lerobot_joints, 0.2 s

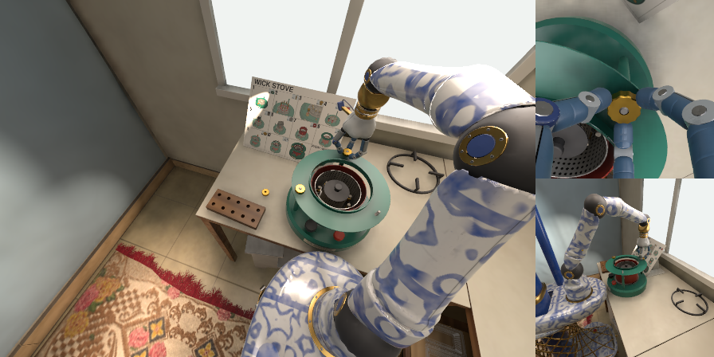R joints 17 24 34 91 -15 68 95, 547 66 1011, 0 -1 -100, 25 -97 1, 27, tips 0 -22 146, 18 10 147, -20 10 147. Torso joints 499. Base. Camera 35 174 1514, 53 18 -83, 32 -95 -1
{"j1.pos": 17.0, "j2.pos": 24.4, "j3.pos": 33.9, "j4.pos": 91.0, "j5.pos": -15.3, "j6.pos": 68.0, "j7.pos": 95.4, "grip.pos": 19, "thumb_x.pos": 0.0, "thumb_y.pos": -21.6, "thumb_z.pos": 146.3, "index_x.pos": 17.5, "index_y.pos": 9.7, "index_z.pos": 147.4, "middle_x.pos": -20.0, "middle_y.pos": 9.9, "middle_z.pos": 147.2, "t1.pos": 499.3, "forward.pos": 0.0, "left.pos": 0.0, "turn_left.pos": 0.0}

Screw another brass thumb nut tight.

{"j1.pos": 20.2, "j2.pos": 25.3, "j3.pos": 38.4, "j4.pos": 90.3, "j5.pos": -17.0, "j6.pos": 69.5, "j7.pos": 73.0, "grip.pos": 21, "thumb_x.pos": 0.0, "thumb_y.pos": -23.0, "thumb_z.pos": 145.2, "index_x.pos": 20.1, "index_y.pos": 11.3, "index_z.pos": 146.4, "middle_x.pos": -21.5, "middle_y.pos": 11.4, "middle_z.pos": 146.2, "t1.pos": 499.4, "forward.pos": 0.1, "left.pos": -0.1, "turn_left.pos": 0.0}
